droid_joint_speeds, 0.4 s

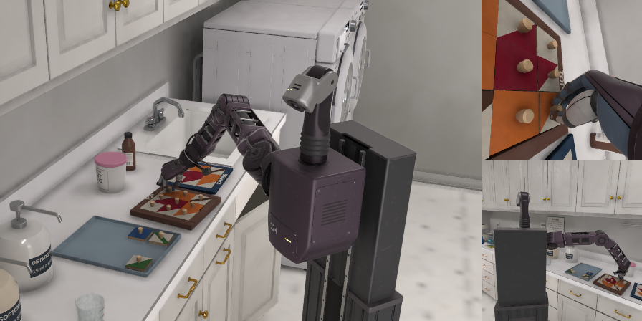R joints 48 108 -129 62 55 36 32, 84 -725 894, -5 -38 -92, 99 -13 -1, 8, tips 13 29 105, 20 49 106, 5 50 105, -8 35 50, -18 34 46. Torso joints 697. Base. Camera 879 1100 1865, -46 -79 -40, -87 49 4

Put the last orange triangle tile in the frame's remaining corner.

[0.01, 0.00, -0.01, 0.00, 0.01, 0.00, -0.01, 0.85, -0.004, -0.029, 0.006, 0.002, 0.018, 0.003, 0.001, 0.015, 0.003, 0.000, 0.000, 0.000, 0.000, 0.000, 0.000, 0.000, 0.000, 0.000, 0.000]
